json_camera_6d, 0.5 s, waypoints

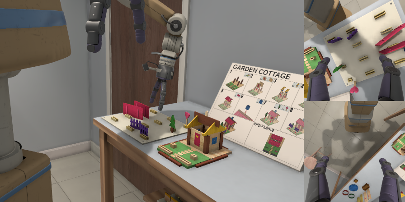R -44 -91 428, -3 96 27, 34 -25 91, 126, tips 0 -74 146, 0 74 147. L 16 8 1145, -25 96 12, -22 -18 96, 126, tips 0 73 146, 0 -72 147. Base. Camera 417, 3 -96 -28
{"right": {"position": [-0.044, -0.091, 0.428], "rotation": [-0.939, -0.119, 0.322, 0.342, -0.248, 0.906], "gripper": 0.126, "thumb": [0.000, -0.074, 0.146], "index": [0.000, 0.074, 0.147]}, "left": {"position": [0.016, 0.008, 1.145], "rotation": [-0.943, -0.219, -0.252, -0.216, -0.175, 0.961], "gripper": 0.126, "thumb": [0.000, 0.073, 0.146], "index": [0.000, -0.072, 0.147]}, "base": [0.000, 0.000, 0.000]}

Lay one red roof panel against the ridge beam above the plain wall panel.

{"right": {"position": [-0.044, -0.091, 0.428], "rotation": [-0.939, -0.120, 0.322, 0.342, -0.248, 0.906], "gripper": 0.126, "thumb": [0.000, -0.074, 0.146], "index": [0.000, 0.074, 0.147]}, "left": {"position": [-0.066, -0.001, 1.241], "rotation": [-0.634, -0.181, -0.752, -0.726, -0.197, 0.659], "gripper": 0.126, "thumb": [0.000, 0.072, 0.146], "index": [0.000, -0.072, 0.147]}, "base": [0.000, 0.000, 0.000]}
